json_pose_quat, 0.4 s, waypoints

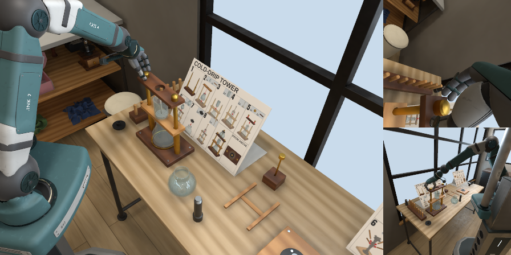R 194 584 309, 30 5 -95, -16 99 0, 39, tips 15 20 124, 21 74 126, 4 74 125. Base. Camera 529 -365 993, -12 71 -70, 99 17 0
{"arm": {"position": [0.194, 0.584, 0.309], "rotation": [0.155, -0.081, 0.984, 0.013], "gripper": 0.039, "thumb": [0.015, 0.020, 0.124], "index": [0.021, 0.074, 0.126], "middle": [0.004, 0.074, 0.125]}, "base": [0.000, 0.000, 0.000]}

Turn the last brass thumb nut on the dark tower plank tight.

{"arm": {"position": [0.194, 0.584, 0.310], "rotation": [0.160, -0.086, 0.983, 0.015], "gripper": 0.032, "thumb": [0.015, 0.024, 0.124], "index": [0.021, 0.068, 0.126], "middle": [0.004, 0.069, 0.125]}}
